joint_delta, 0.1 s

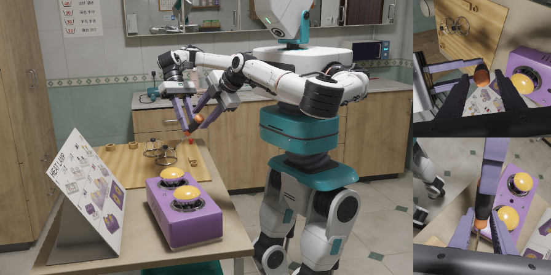R joints 102 60 -94 114 -60 66 -55, 408 -123 257, -1 57 -82, 97 21 14, 31. L joints 93 33 -79 125 -99 57 -75, 390 -73 298, 24 -67 -71, -6 72 -70, 51. Torso joints 389. Base. Camera 955 1045 625, -44 -85 -30, -88 47 -4

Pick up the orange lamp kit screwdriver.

R500500500500500500500469 L485477484486467490511500 B500500500
